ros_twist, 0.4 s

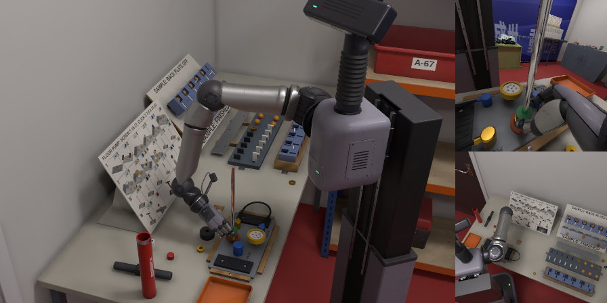R 308 -149 56, -62 -5 -78, -9 100 1, 16, tips 13 18 105, 13 57 106, 6 37 56, -8 35 50. Base. Camera 686 1051 1126, -25 -81 -53, -96 29 0

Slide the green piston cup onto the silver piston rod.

twist: {linear: {x: 0.000, y: 0.000, z: 0.000}, angular: {x: 0.00, y: 0.00, z: 0.00}}
gripper: {position: 0.030}
thumb: {thumb_x: 0.000, thumb_y: -0.030, thumb_z: 0.000}
index: {index_x: 0.000, index_y: 0.033, index_z: 0.001}
middle: {middle_x: 0.000, middle_y: -0.001, middle_z: 0.005}
ring: {ring_x: 0.000, ring_y: 0.000, ring_z: 0.004}
cmd_vel: {linear: {x: 0.000, y: 0.000}, angular: {z: 0.000}}
